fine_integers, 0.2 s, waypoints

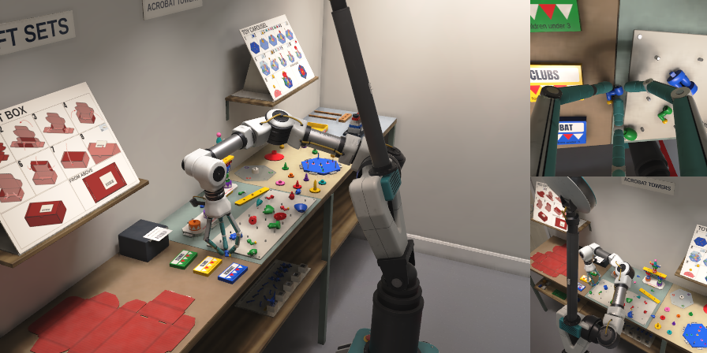R 529 193 12, -8 -15 -99, -49 -86 17, 20, tips 0 -17 199, 14 8 199, -14 8 199. Camera -228 1682 1002, 35 -84 -40, -92 -39 0
52933,19292,1244,28758,-7626,-568,1971,0,-1685,19950,1394,797,19934,-1373,795,19923

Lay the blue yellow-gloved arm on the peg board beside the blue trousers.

52889,19207,734,28759,-7617,-637,1981,0,-1678,19953,1429,807,19944,-1397,822,19933
